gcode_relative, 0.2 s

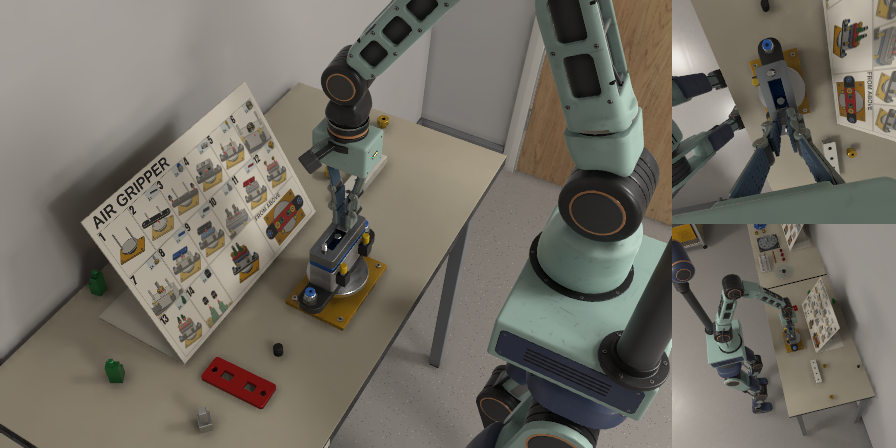R 412 25 169, 0 0 -100, 100 0 0, 11. Base. Camera -3 801 1054, 34 -61 -72, -87 -50 1

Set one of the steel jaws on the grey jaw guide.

G91 G1 X-0.5 Y0.1 Z-4.0 A0.0 B0.0 C0.0 S0.4
